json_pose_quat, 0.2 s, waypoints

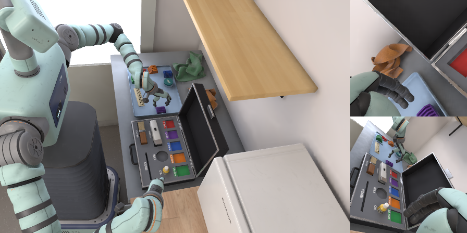R 420 -291 242, 3 10 -99, 35 93 11, 50, tips 13 8 105, 18 70 106, 3 71 105. L 457 238 62, 0 0 -100, -97 -24 0, 45, tips 13 -10 105, 18 -68 105, 4 -68 105. Base. Camera 381 -592 1061, 11 60 -79, 99 -3 12
{"right": {"position": [0.420, -0.291, 0.242], "rotation": [0.008, 0.179, 0.982, 0.053], "gripper": 0.050, "thumb": [0.013, 0.008, 0.105], "index": [0.018, 0.070, 0.106], "middle": [0.003, 0.071, 0.105]}, "left": {"position": [0.457, 0.238, 0.062], "rotation": [0.002, -0.789, 0.615, 0.000], "gripper": 0.045, "thumb": [0.013, -0.010, 0.105], "index": [0.018, -0.068, 0.105], "middle": [0.004, -0.068, 0.105]}, "base": [0.000, 0.000, 0.000]}

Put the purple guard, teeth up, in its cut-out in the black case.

{"right": {"position": [0.421, -0.292, 0.242], "gripper": 0.049, "thumb": [0.012, 0.008, 0.105]}, "left": {"position": [0.459, 0.242, 0.052], "rotation": [0.003, -0.789, 0.614, -0.001]}}
